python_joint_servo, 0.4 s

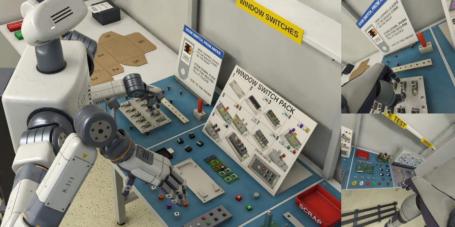R joints 16 88 39 124 98 -105 34, 349 -395 546, 0 0 -100, 100 0 0, 96, tips 15 -12 123, 21 106 124, 4 106 125, -13 107 122, -28 104 102. L joints -32 12 29 123 -6 -70 50, 281 507 57, 4 6 -100, -44 -89 -7, 17, tips 15 -24 125, 15 -70 126, 7 -44 73, -10 -40 66, -22 -39 60. Torso joints 829. Base. Camera 423 -1174 1392, -4 78 -63, 100 5 0
right.servo_j([0.275, 1.531, 0.672, 2.166, 1.712, -1.840, 0.594])
right.gripper.move(0.096)
right.move_thumb(0.015, -0.012, 0.123)
right.move_index(0.021, 0.106, 0.124)
right.move_middle(0.004, 0.106, 0.125)
right.move_ring(-0.013, 0.107, 0.122)
right.move_little(-0.028, 0.104, 0.102)
left.servo_j([-0.555, 0.217, 0.512, 2.141, -0.098, -1.214, 0.881])
left.gripper.move(0.017)
left.move_thumb(0.015, -0.024, 0.125)
left.move_index(0.015, -0.070, 0.126)
left.move_middle(0.007, -0.044, 0.073)
left.move_ring(-0.010, -0.040, 0.066)
left.move_little(-0.022, -0.039, 0.060)
torso.move(0.829)
base.move(0.000, 0.000, 0.000)

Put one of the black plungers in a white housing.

right.servo_j([0.275, 1.529, 0.672, 2.167, 1.711, -1.841, 0.594])
left.servo_j([-0.066, 0.270, 0.565, 1.739, -0.408, -1.593, 1.210])
left.move_index(0.015, -0.069, 0.126)
left.move_middle(0.006, -0.044, 0.074)
left.move_little(-0.021, -0.039, 0.059)
